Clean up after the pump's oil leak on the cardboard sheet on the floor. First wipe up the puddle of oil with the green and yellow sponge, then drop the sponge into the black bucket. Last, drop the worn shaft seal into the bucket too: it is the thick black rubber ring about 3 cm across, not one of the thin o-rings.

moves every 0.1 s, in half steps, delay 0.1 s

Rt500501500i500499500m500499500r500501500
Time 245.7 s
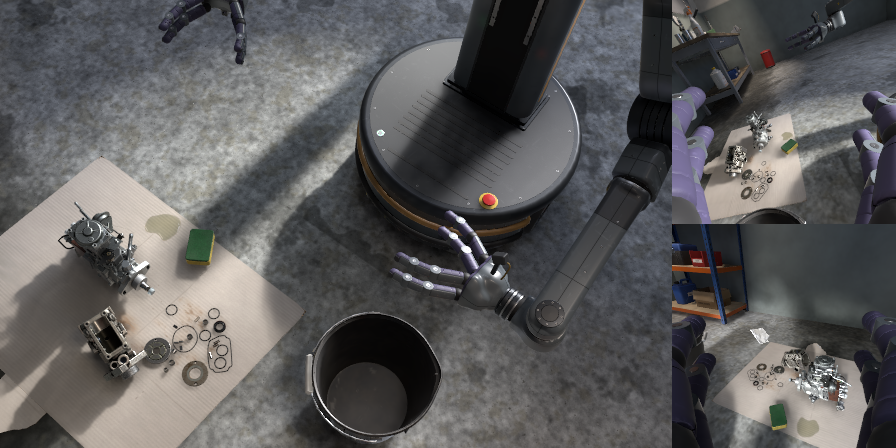C563 R435815530470507405405496530151t522413676i522587676m478587676r478413676e555768593 L552813402425507565563536569151t522588676i522412676m478412676r478588676e657764441

R496502490504500499500t500509500i500491500m500491500r500509500 L510496493501496499500
R492508474514498498500t500512500i500488500m500488500r500512500 L525492482503488494500
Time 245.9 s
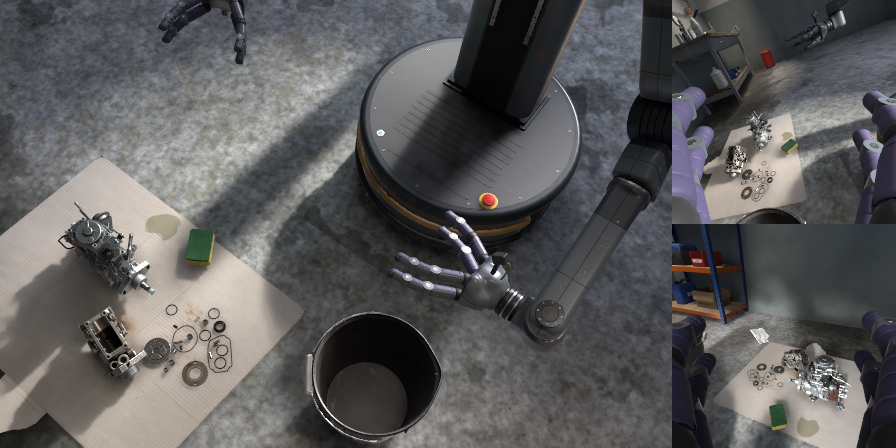C563 R435815529470508405405496530151t522415676i522585676m478585676r478415676e555768593 L552813402424507564562535570151t522588676i522412676m478412676r478588676e658764442

R489510459523496495500t500511500i500489500m500489500r500511500 L541488473506480489500
R486514450530496494500t500508499i500490499m500490499r500510499 L549484468509474486500
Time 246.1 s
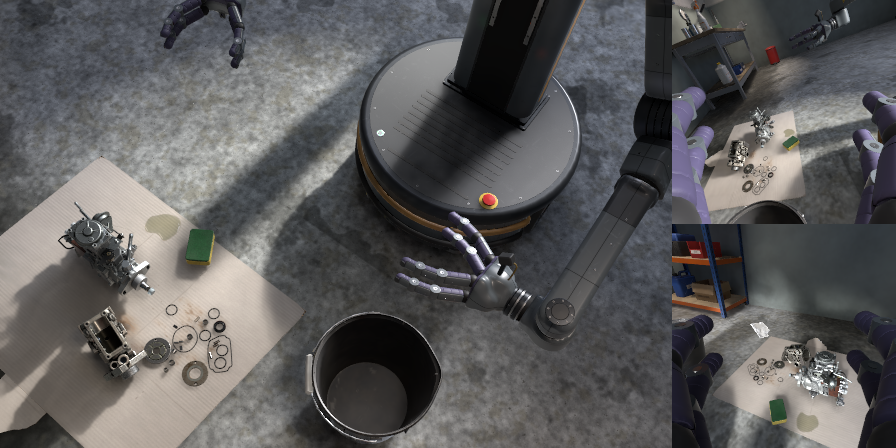C563 R434817526471514405404495528135t522423676i522577676m478577676r478423676e555768594 L555812399421508561560532573151t522588676i522412676m478412676r478588676e660764442

R484516444534494493500t500505500i500489500m500489500r500511500 L552482465510470488500
R481518441536494491500t500505500i500489500m500489500r500511500 L554482464510470488500
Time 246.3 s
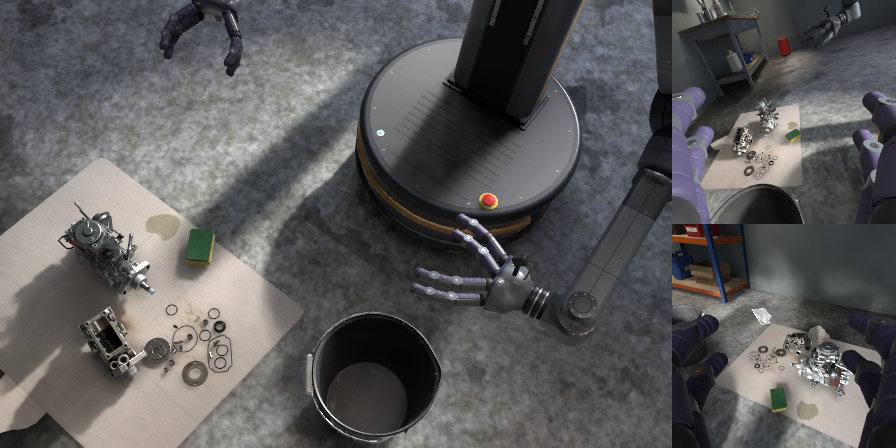C563 R433819520474526407404494526125t522427676i522572676m478572676r478428676e553767596 L560810395416511552553527580151t522588676i522412676m478412676r478588676e667763445

R481518438534496493500t500506500i500488500m500488500r500512500 L554482464509470486500
R481518438534496493500t500508500i500489500m500489500r500511500 L552482465509472486500
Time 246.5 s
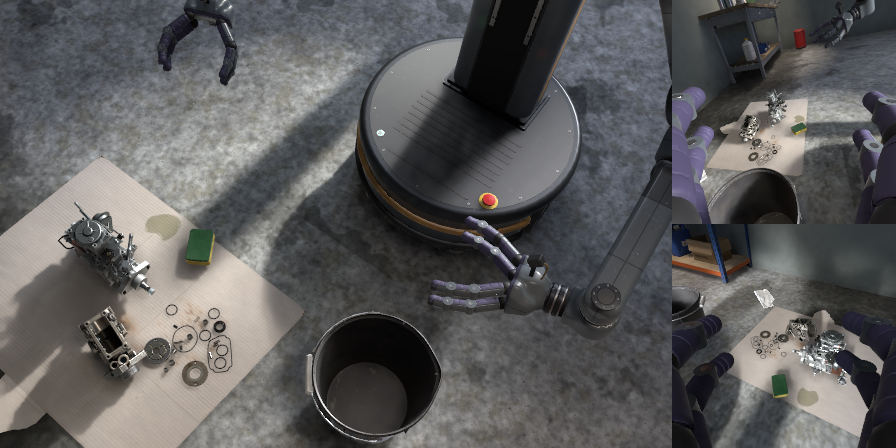C563 R430822512478541412403494522113t522431676i522563676m478563676r478437676e545765600 L568808390410515541543520588151t522588676i522412676m478412676r478588676e679760451

R484518439534496493500t500508500i500489500m500489500r500511500 L554482467510472488500e561472528
R484518439536496491500t500508500i500495500m500495500r500505500 L552482465510470488500
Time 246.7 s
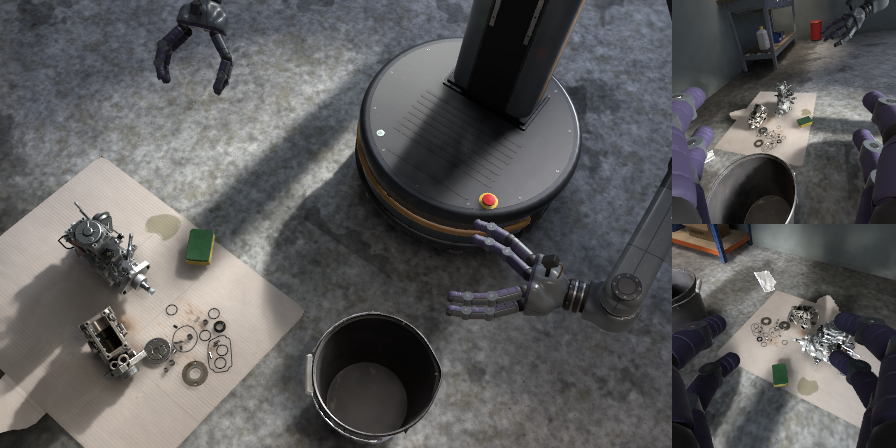C563 R428824506481553417402495519101t522436676i522557676m478557676r478444676e538764601 L573806386407518531534514593151t522588676i522412676m478412676r478588676e685757454

R482518437536494491500t500508500i500495500m500495500r500505500 L552482465509470486500
R481518438534494493500t500509500 L552484465509470486500
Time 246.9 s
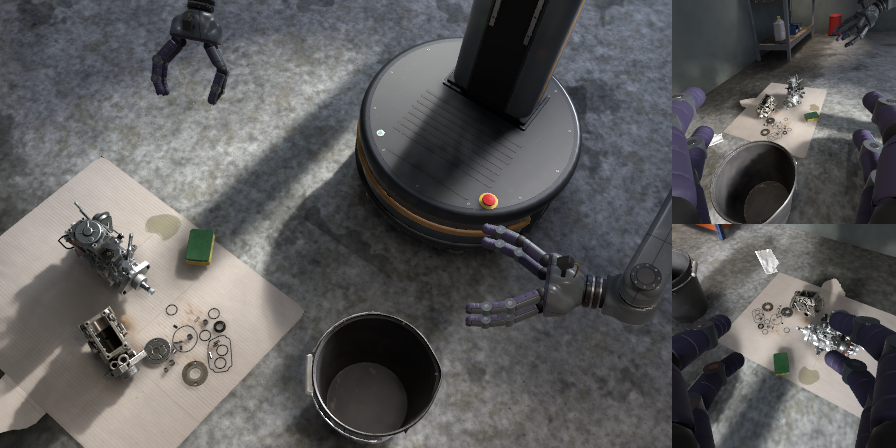C563 R426827499485564424401496516094t522441676i522554676m478554676r478446676e530764599 L579805382405523521524509597151t522588676i522412676m478412676r478588676e692754457

R481520438534496493500t500501500i500494500m500494500r500506500 L551482464509470486500
R482518437534496493500t500510500i500479498m500479498r500521498 L551482464510470485500
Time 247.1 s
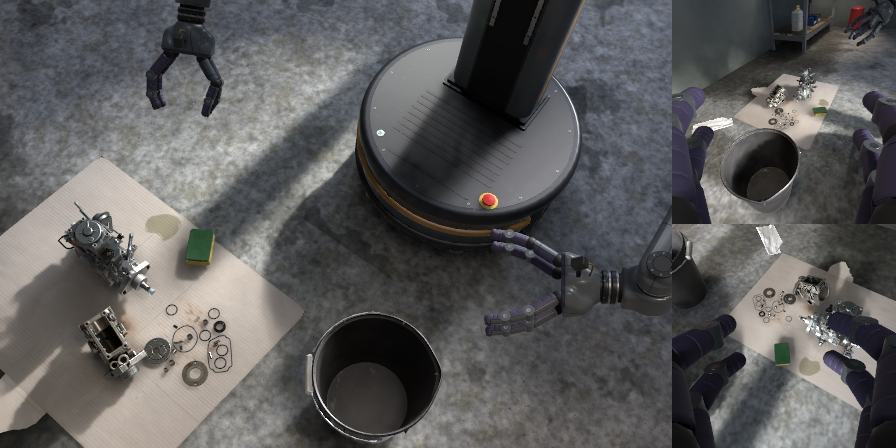C563 R424829492488573433401497514087t522445676i522552676m478552676r478448676e522764595 L584803377405528511513505599151t522588676i522412676m478412676r478588676e697750460

R482516440534494493500t500503500i500500499m500500499r500500499 L551482464510472485500
R485516446534494493500t500512499i500489499m500489499r500511499 L551482466509472486500e542460518
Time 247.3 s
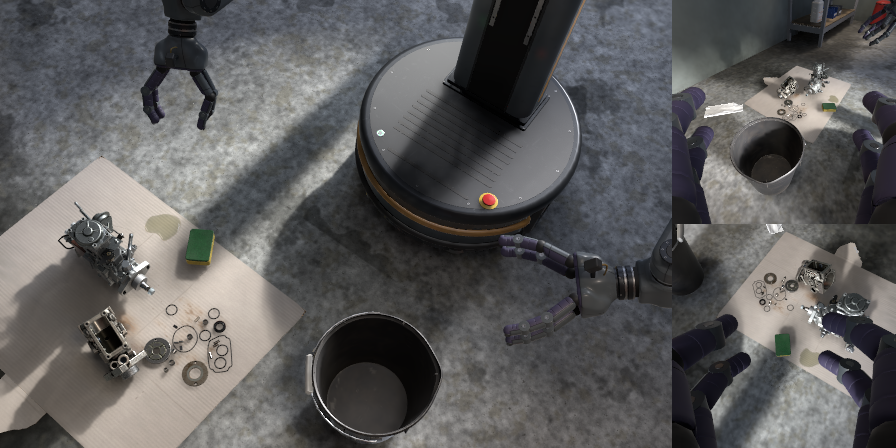C563 R422832486492581442401498511072t522450676i522541675m478541675r478459675e513764589 L590801373406533502502500600151t522588676i522412676m478412676r478588676e702746462

R486514456531496495500t500499500i500511501m500511501r500489501 L549482465509470486500e542456518
R490510466526498495500 L548484466509470486500e539456516
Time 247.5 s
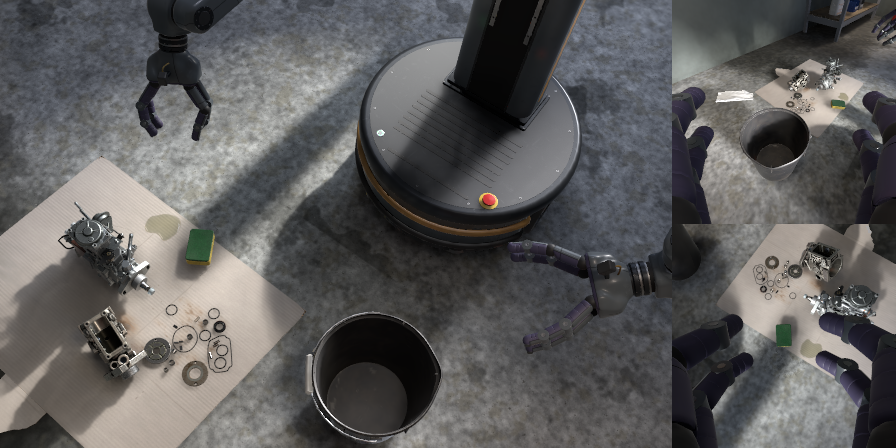C563 R421834482495588452400499509069t522454676i522542675m478542675r478458675e506763583 L596799369408539493491497600151t522588676i522412676m478412676r478588676e706741464

R494504479516498496500 L541484470509474489500e532460511
R497500491507498499500 L535486476506478492500e524464508
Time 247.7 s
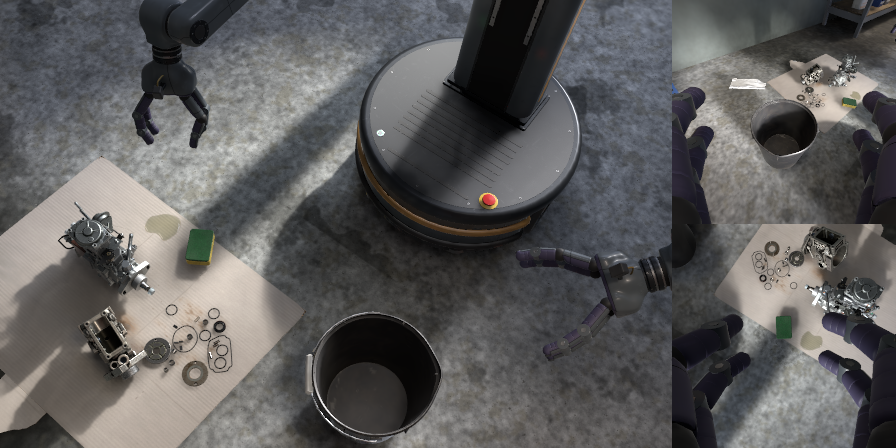C563 R420834479497591458400500509081t522449676i522550676m478550676r478450676e502763579 L600798365411543485481494598151t522588676i522412676m478412676r478588676e710737465

Rt500499500 L523490484503486494500e515476505
L510496493e507490502
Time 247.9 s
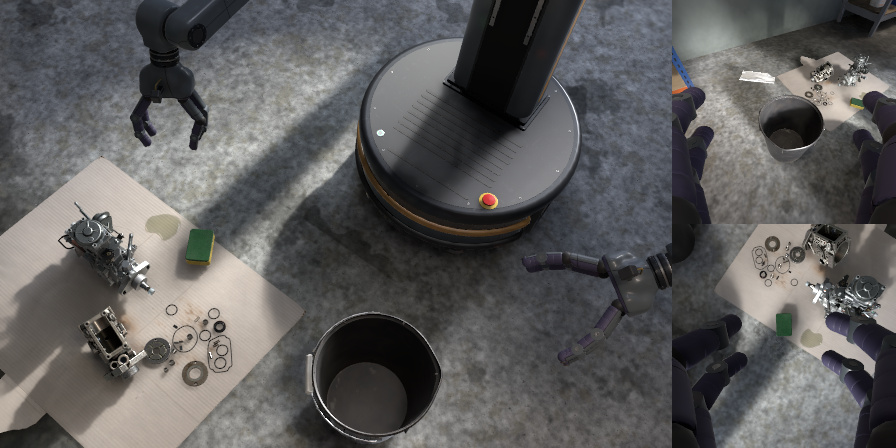C563 R420834479497591459400500508083t522449676i522551676m478551676r478449676e502762578 L603797363413545480475493597151t522588676i522412676m478412676r478588676e712734465

Le501500501
hold
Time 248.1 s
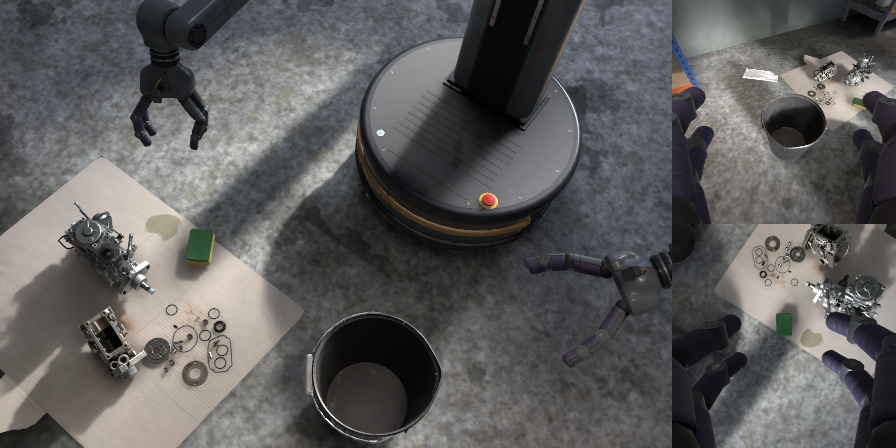C563 R420834479497591459400500508083t522449676i522551676m478551676r478449676e502763578 L603797362413546480474493596151t522588676i522412676m478412676r478588676e712733465

hold
R500502500
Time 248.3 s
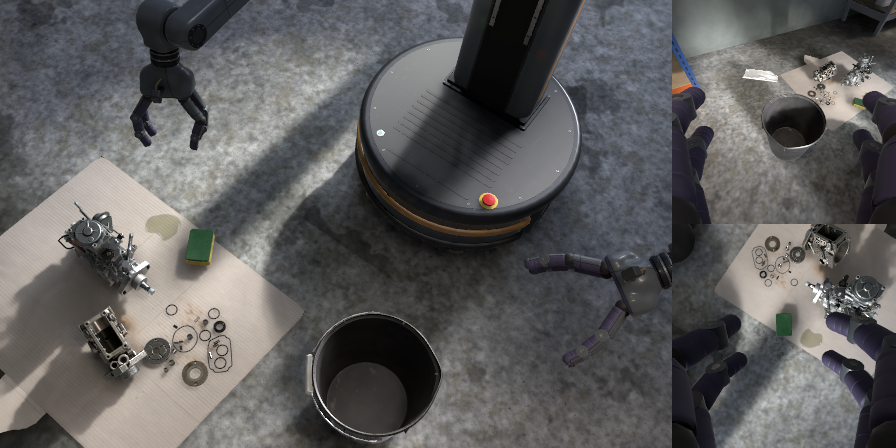C563 R420834479497591459400500508083t522449676i522551676m478551676r478449676e502763578 L603797362413545480474493596151t522588676i522412676m478412676r478588676e712734465

R500508500e500508500 L500506500e500506500
R500514500e500514500 L500514500e500514500
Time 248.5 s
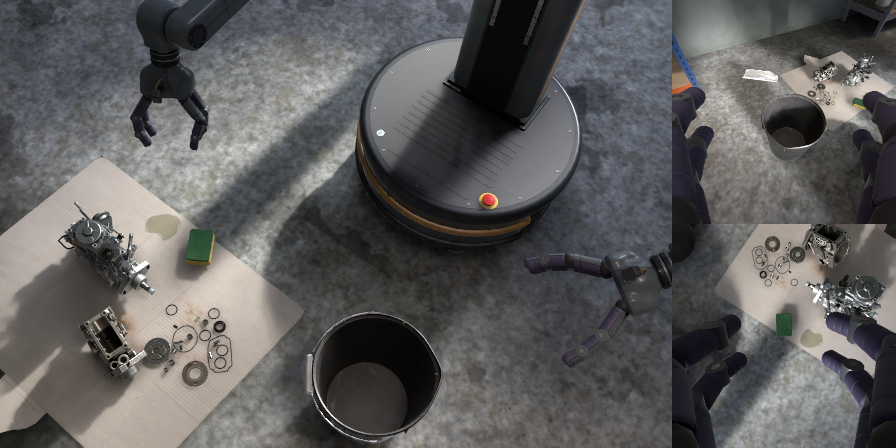C563 R420835479497591459400500508083t522449676i522551676m478551676r478449676e502763578 L603797362413545480475493596151t522588676i522412676m478412676r478588676e712734465

R500520500e500522500 L500522500e500522500
R500526500e500528500 L500526500e500528500
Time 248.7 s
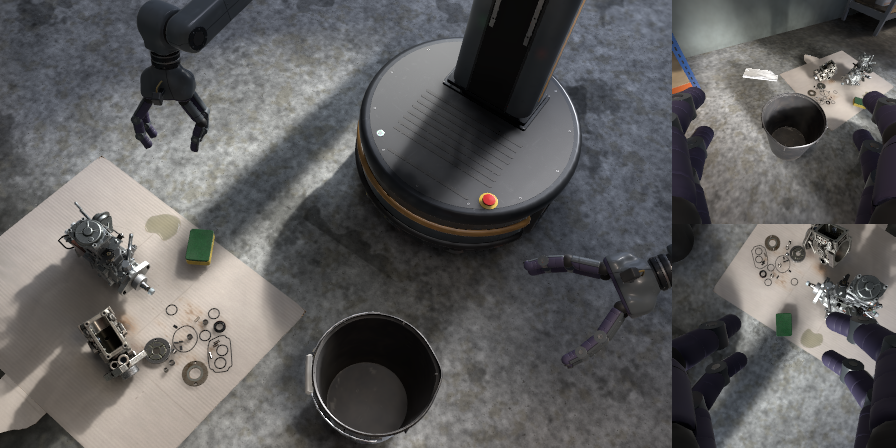C563 R420837479497591459400500508083t522449676i522551676m478551676r478449676e502765578 L603800362413545480475493596151t522588676i522412676m478412676r478588676e712736465

R500534500e500536500 L500534500e501536501
R500540500e500540500 L500540500e501540501
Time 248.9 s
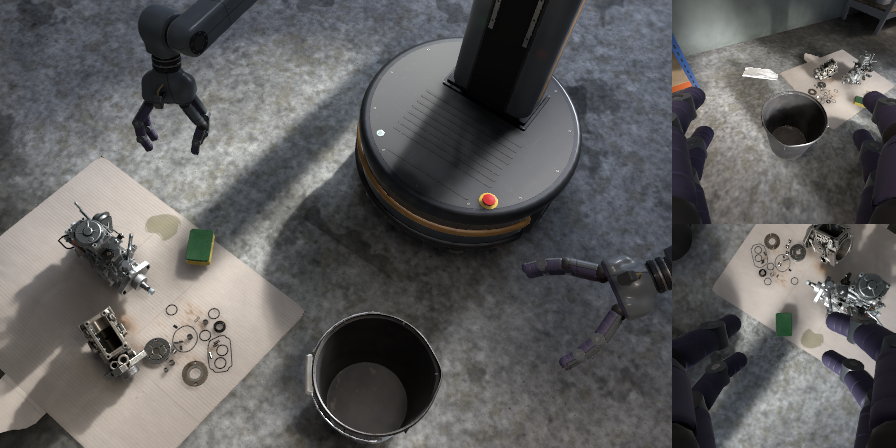C563 R420841479497591459400500508083t522449676i522551676m478551676r478449676e502769578 L603803362413545480475493596151t522588676i522412676m478412676r478588676e712740465

R500546500e500542500 L500546500e499544501
R500550500e501542499 L500550500e497546500
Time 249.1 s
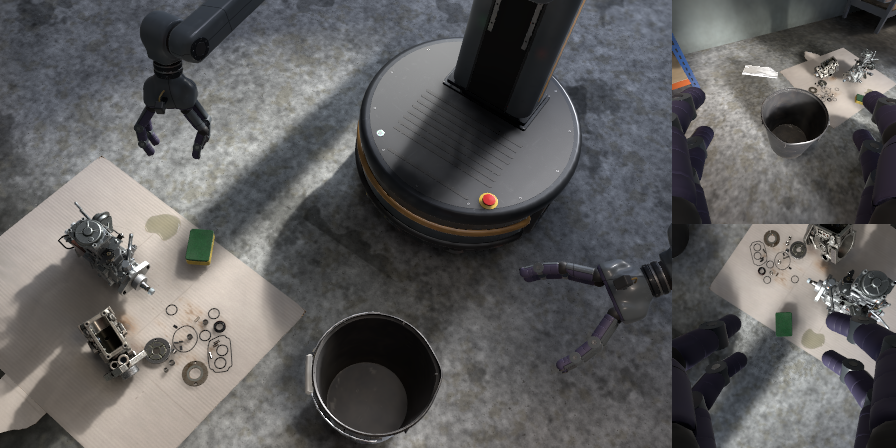C563 R420845479497591459400500508083t522449676i522551676m478551676r478449676e502771578 L603807362413545480475493596151t522588676i522412676m478412676r478588676e712742465

R500550500e501542499 L500550500e497546500
R500544500e501542499 L500544500e500542500
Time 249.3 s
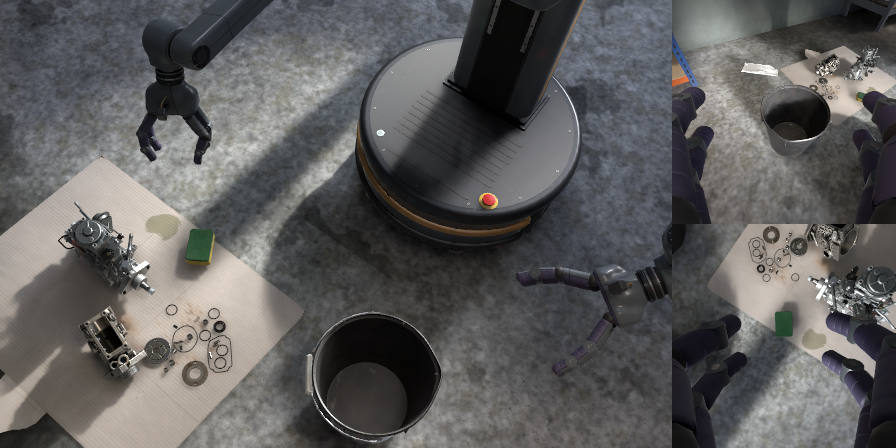C563 R420852479497591459400500508083t522449676i522551676m478551676r478449676e502778578 L603814363413545480475493596151t522588676i522412676m478412676r478588676e711750465

R500538500e500542500 L500538500e501540501
R500542500e500542500 L500542500e500540500
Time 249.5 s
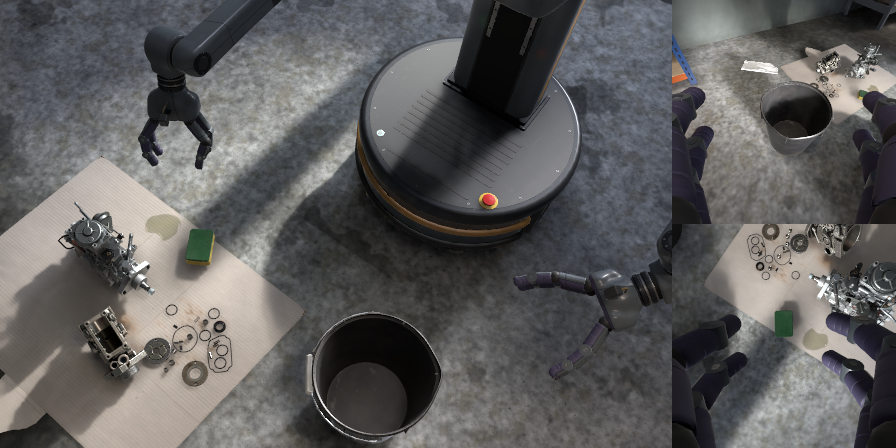C563 R420855479497591459400500508083t522449676i522551676m478551676r478449676e502781578 L603817363413545480475493596151t522588676i522412676m478412676r478588676e711752465

R500540500e500540500 L500540500e500540500
R500540500e500540500 L500540500e500540500
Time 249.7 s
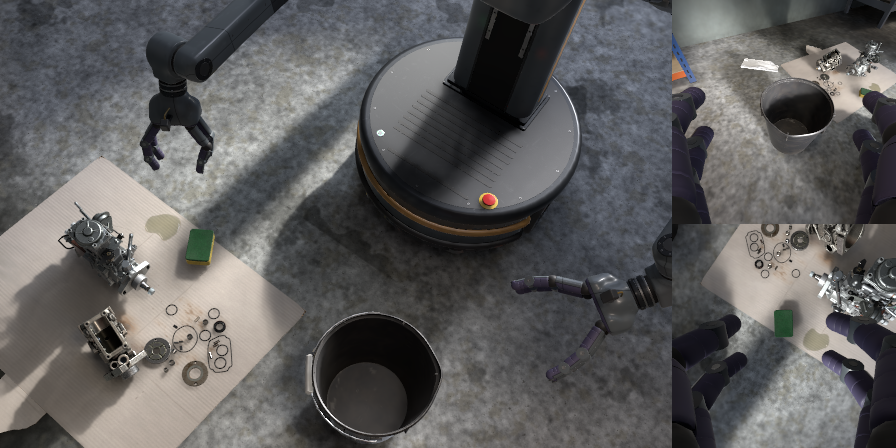C563 R420861479497591459400500508083t522449676i522551676m478551676r478449676e502787578 L603823363413545480475493596151t522588676i522412676m478412676r478588676e711759465

R500538500e501540501 L500538500e501538501
R500542500e500540500 L500540500e500540500
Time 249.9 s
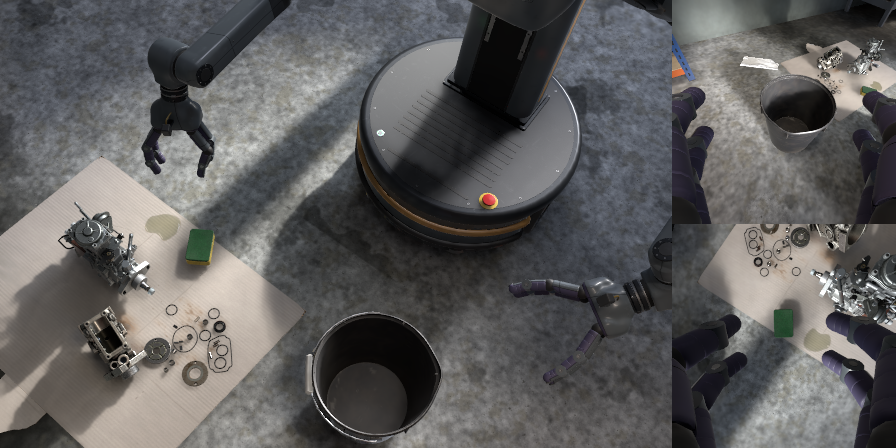C563 R420865479497591459400500508083t522449676i522551676m478551676r478449676e502792578 L603827363413545480475493596151t522588676i522412676m478412676r478588676e712763465

R500540500e500540500 L501538499e500540500
R500538500e501540501 L500538500e501540501
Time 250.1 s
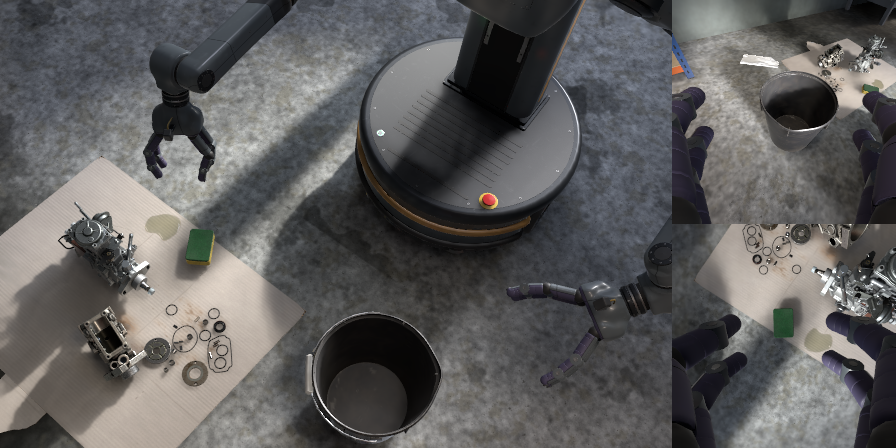C563 R420869479497591459400500508083t522449676i522551676m478551676r478449676e502794578 L603831363413545480475493596151t522588676i522412676m478412676r478588676e711766465

R500536500e500540503 L500538500e501538501
R500542500e500540500 L500542500e500540500
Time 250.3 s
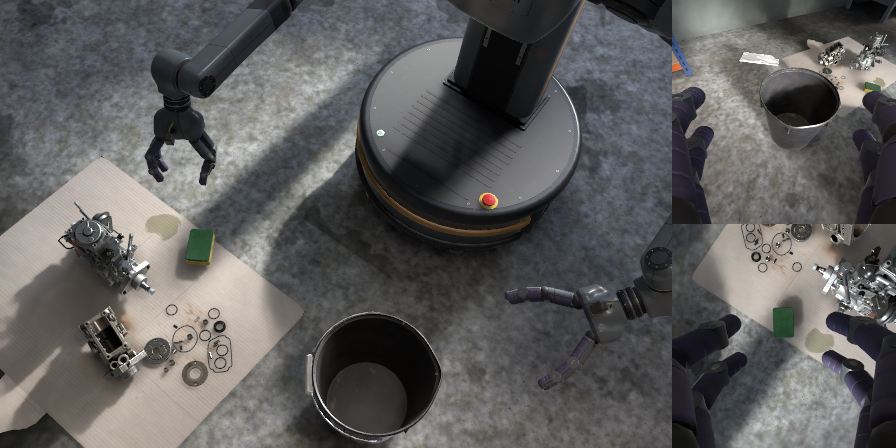C563 R420873479497591459400500508083t522449676i522551676m478551676r478449676e502798578 L603835363413545480475493596151t522588676i522412676m478412676r478588676e711770465

R500542500e500540500 L500542500e500540500
R500540500e500540500 L500540500e501540501
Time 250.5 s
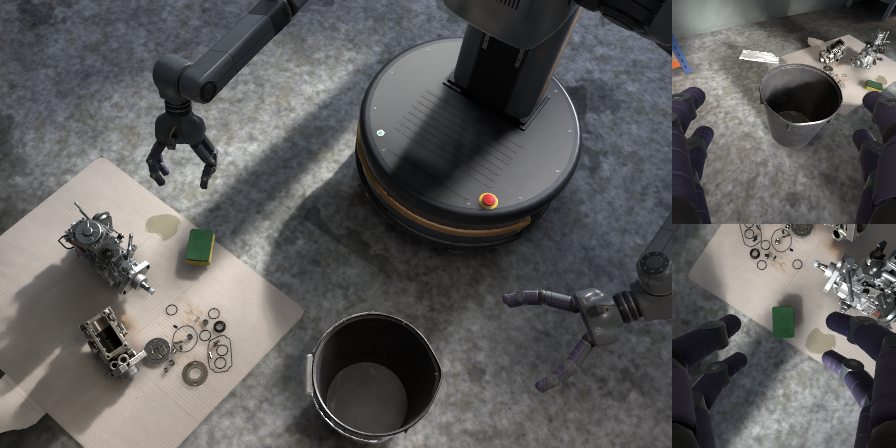C563 R420878479497591459400500508083t522449676i522551676m478551676r478449676e502803578 L603840362413545480475493596151t522588676i522412676m478412676r478588676e712774465

R500538500e501540501 L500538500e501540501
R500538500e501540501 L500538500e501540501
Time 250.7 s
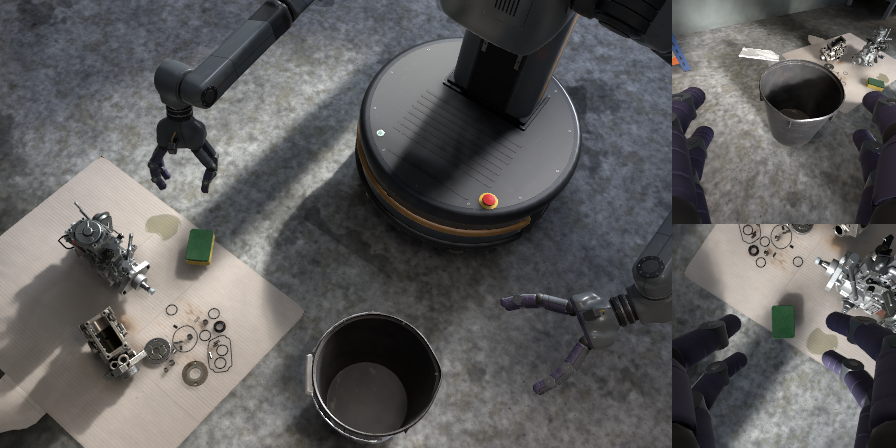C563 R420882479497591459400500508083t522449676i522551676m478551676r478449676e502807578 L603844362413545480474493596151t522588676i522412676m478412676r478588676e712779465

R500538500e501540501 L500538500e501540501
R500542500e500542500 L500542500e500540500
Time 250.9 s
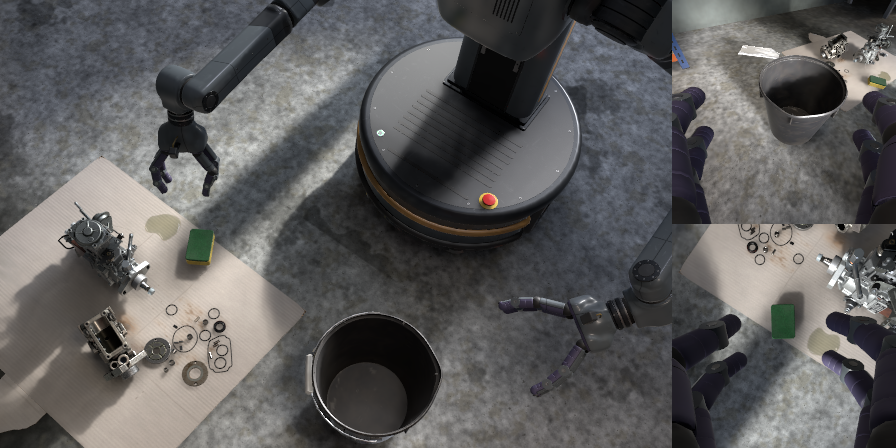C563 R420886479497591459400500508083t522449676i522551676m478551676r478449676e502812578 L603848362413545480475493596151t522588676i522412676m478412676r478588676e712783465

R500542500e500542500 L500542500e500540500
R500542500e500542500 L500542500e500542500
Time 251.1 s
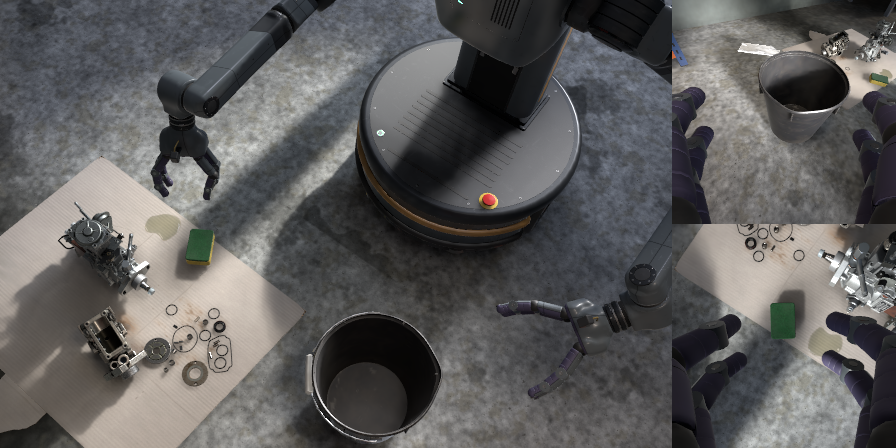C563 R420892479497591459400500508083t522449676i522551676m478551676r478449676e502818578 L603854362413545480475493596151t522588676i522412676m478412676r478588676e712790465

R500538500e501542501 L500540500e501542501
R500540500e501542501 L500542500e501542501
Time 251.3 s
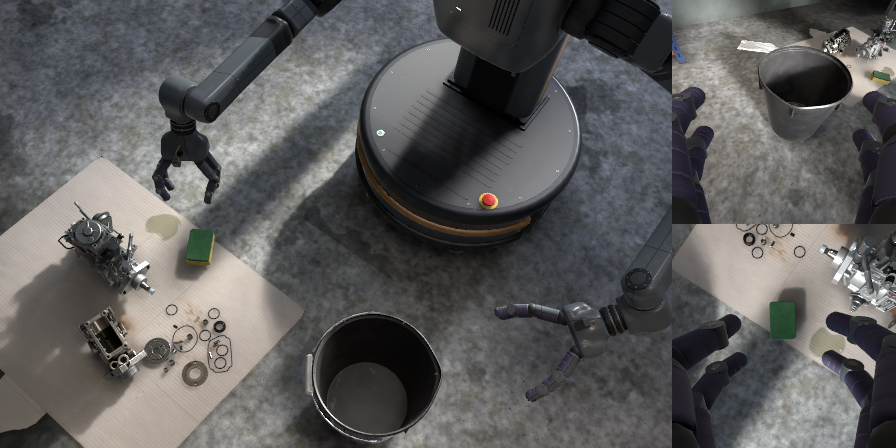C563 R420895479497591459400500508083t522449676i522551676m478551676r478449676e502821578 L603857363413545480475493596151t522588676i522412676m478412676r478588676e712792465

R500542500e500542500 L500542500e501542501
R499544501e500542500 L500542500e501542501
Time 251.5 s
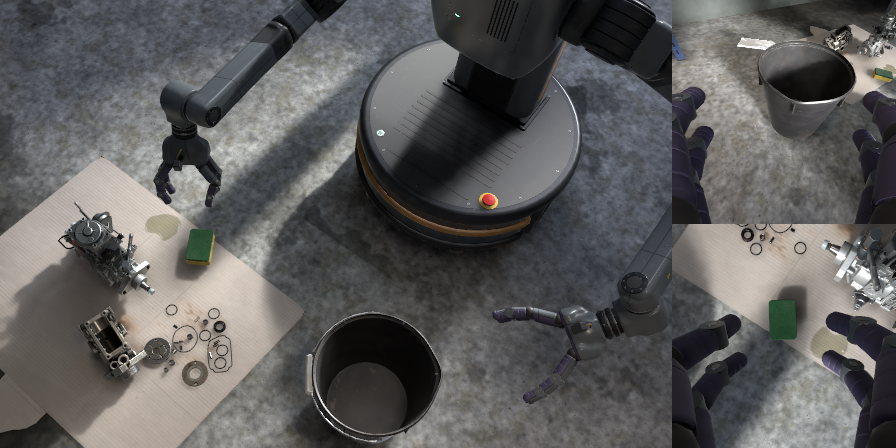C563 R420901479497591459400500508083t522449676i522551676m478551676r478449676e502828578 L603863362413545480475493596151t522588676i522412676m478412676r478588676e712799465

R499544501e500542500 L500542500e500542500
R500542500e500542500 L500542500e500542500
